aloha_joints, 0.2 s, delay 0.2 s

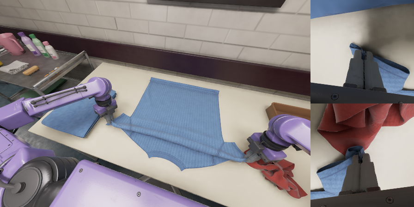R joints 101 85 75 128 -44 -117 -29, 347 -329 36, -21 0 -98, -92 -35 20, 5. L joints 101 89 74 128 -46 -117 -31, 339 345 30, -21 0 -98, 92 -34 -20, 6. Torso joints 625. Base. Head 17 52. Camera 122 22 555, 59 18 -78, 29 -96 0
[1.770, 1.546, 1.286, 2.238, -0.802, -2.045, -0.534, 0.07, 1.762, 1.485, 1.309, 2.226, -0.775, -2.041, -0.498, 0.05, 0.625, 0.000, 0.000, 0.000, 0.299, 0.899]

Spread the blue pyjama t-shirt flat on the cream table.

[1.760, 1.546, 1.275, 2.244, -0.827, -2.021, -0.541, 0.08, 1.746, 1.480, 1.294, 2.239, -0.814, -2.004, -0.502, 0.07, 0.625, 0.000, 0.000, 0.000, 0.299, 0.899]
